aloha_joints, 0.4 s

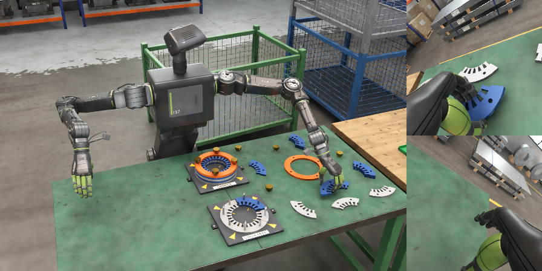R joints 112 114 -108 124 70 -62 23, 334 -482 169, 0 0 -100, 99 -17 0, 96, tips 15 -12 123, 21 106 124, 4 106 125, -13 107 122, -28 104 102. L joints 73 73 -97 78 62 -34 52, 526 526 34, 5 -7 -100, -90 -43 -1, 43, tips 16 -17 124, 21 -76 125, 4 -74 125, -13 -78 121, -28 -71 110. Torso joints 444. Base. Camera 1725 -465 1217, -80 27 -53, 33 94 -1
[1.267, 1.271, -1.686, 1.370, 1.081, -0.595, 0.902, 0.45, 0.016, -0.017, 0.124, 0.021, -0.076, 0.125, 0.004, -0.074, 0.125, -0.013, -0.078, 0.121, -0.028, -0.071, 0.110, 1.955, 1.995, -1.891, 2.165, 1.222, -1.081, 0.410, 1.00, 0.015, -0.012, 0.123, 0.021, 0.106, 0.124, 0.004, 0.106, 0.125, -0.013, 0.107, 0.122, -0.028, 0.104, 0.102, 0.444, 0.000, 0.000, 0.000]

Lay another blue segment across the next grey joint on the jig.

[1.337, 1.248, -1.701, 1.657, 0.816, -0.843, 1.297, 0.30, 0.017, -0.039, 0.120, 0.021, -0.061, 0.122, 0.004, -0.067, 0.123, -0.013, -0.075, 0.121, -0.028, -0.071, 0.110, 1.955, 1.995, -1.890, 2.166, 1.223, -1.082, 0.410, 1.00, 0.015, -0.012, 0.123, 0.021, 0.106, 0.124, 0.004, 0.106, 0.125, -0.013, 0.107, 0.122, -0.028, 0.104, 0.102, 0.443, 0.000, 0.000, 0.000]
